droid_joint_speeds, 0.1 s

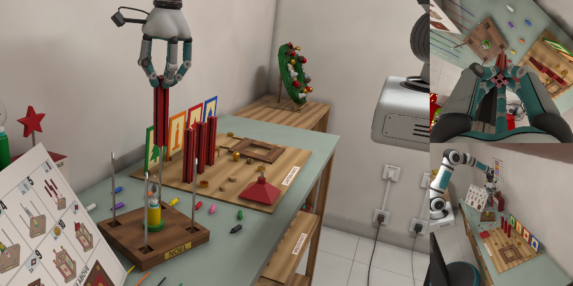R joints -23 28 91 0 58 136, 600 226 345, 4 1 -100, -38 -92 -2, 18, tips 0 -21 147, 16 -5 146, 8 12 146, -9 13 146, -16 -5 146. Torso joints 805. Base. Camera 145 988 526, 37 -87 -34, -91 -41 6

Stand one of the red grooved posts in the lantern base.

[0.00, 0.03, 0.02, 0.00, -0.05, 0.00, 0.98, 0.000, 0.000, 0.000, 0.000, 0.000, 0.000, 0.000, 0.000, 0.000, 0.000, 0.000, 0.000, 0.000, 0.000, 0.000, 0.001, 0.000, 0.000, 0.00]
